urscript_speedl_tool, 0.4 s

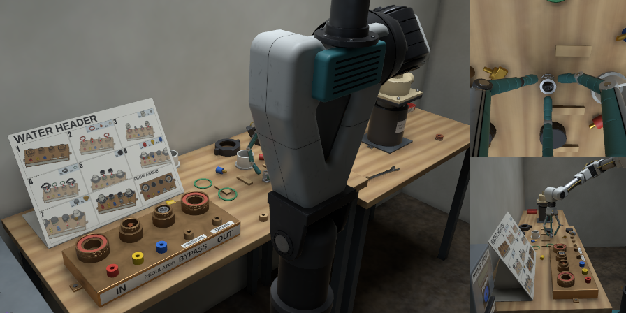R 113 757 1324, 0 100 -1, -20 0 98, 38, tips 0 -25 199, 22 13 200, -22 13 199. Base. Camera 787, 1 47 88, 100 -1 0

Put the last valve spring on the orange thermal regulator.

speedl(in_tool([0.000, 0.000, 0.000, 0.00, 0.00, 0.00]), a=5)
rq_move(214)
set_thumb([0.000, 0.010, 0.000])
set_index([-0.012, -0.009, 0.000])
set_middle([0.010, -0.005, 0.000])
set_base([0.000, 0.000, 0.000])
